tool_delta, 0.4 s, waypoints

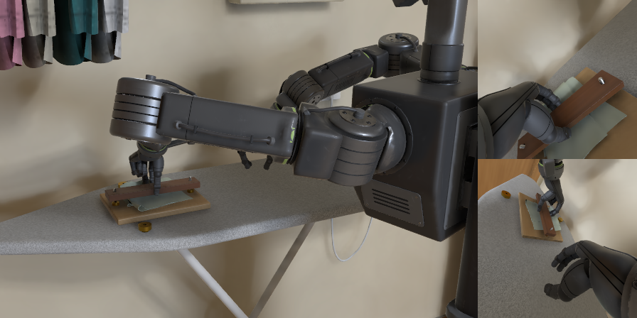R 45 444 1268, 0 100 0, -95 0 31, 30, tips 13 18 104, 20 60 105, 6 60 105, -8 34 55, -18 33 50. L -190 482 1223, 0 100 0, 43 0 -90, 33, tips 12 -14 104, 19 -60 105, 5 -60 105, -8 -35 47, -18 -35 42. Base. Camera 1405, 0 32 95, 100 0 0

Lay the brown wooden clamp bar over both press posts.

R500500500500500500501t500500500i500501500m500500500r499500500l501500500 L500500509500500500486t501484497i499508498m500508498r500501501l500500500 B500500500
